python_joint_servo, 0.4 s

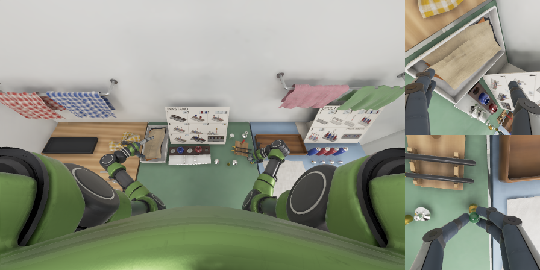R joints 35 -4 90 33 -108 59, 366 -350 51, -1 0 -100, 0 -100 0, 9, tips 0 -13 145, 12 14 146, -12 13 147. L joints 51 -7 93 74 -87 83, 435 369 127, 47 -31 -83, 64 -53 56, 126, tips 0 75 145, 12 -74 147, -12 -74 147. Torso joints 773. Base. Head 0 63. Camera 96 0 959, 46 0 -89, 0 -100 0
right.servo_j([0.610, -0.072, 1.566, 0.585, -1.887, 1.038])
right.gripper.move(0.009)
right.move_thumb(0.000, -0.013, 0.145)
right.move_index(0.012, 0.014, 0.146)
right.move_middle(-0.012, 0.013, 0.147)
left.servo_j([0.896, -0.128, 1.616, 1.297, -1.523, 1.450])
left.gripper.move(0.126)
left.move_thumb(0.000, 0.075, 0.145)
left.move_index(0.012, -0.074, 0.147)
left.move_middle(-0.012, -0.074, 0.147)
torso.move(0.773)
base.move(0.000, 0.000, 0.000)
head.move(0.002, 1.093)

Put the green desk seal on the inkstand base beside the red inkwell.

right.servo_j([0.600, -0.091, 1.636, 0.598, -1.923, 1.065])
right.gripper.move(0.000)
right.move_thumb(0.000, -0.007, 0.143)
right.move_index(0.012, 0.011, 0.145)
right.move_middle(-0.012, 0.009, 0.146)
left.move_index(0.012, -0.073, 0.146)
